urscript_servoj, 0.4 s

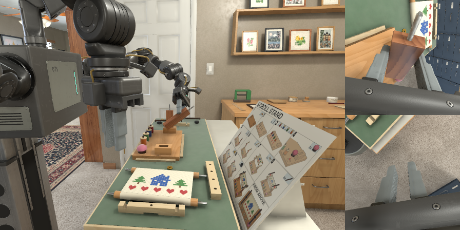R joints 147 54 -134 125 -79 29 -81, 400 -399 264, -1 0 -100, 79 -61 0, 18. L joints 107 34 -122 89 -21 41 -42, 578 111 189, -10 -75 -66, -45 -55 70, 39. Torso joints 713. Base. Camera 490 -741 399, 5 97 -24, 100 -6 -1
servoj([2.5718, 0.9494, -2.3327, 2.1778, -1.3750, 0.4983, -1.4220]) # right
rq_move(214) # right
servoj([1.8633, 0.5894, -2.1344, 1.5618, -0.3583, 0.7219, -0.7313]) # left
rq_move(165) # left
set_torso([0.713])
set_base([0.000, 0.000, 0.0000])

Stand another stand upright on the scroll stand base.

servoj([1.8572, 0.5964, -2.1455, 1.6411, -0.2676, 0.6655, -0.9668]) # left
rq_move(188) # left
set_base([0.000, 0.000, 0.0003])
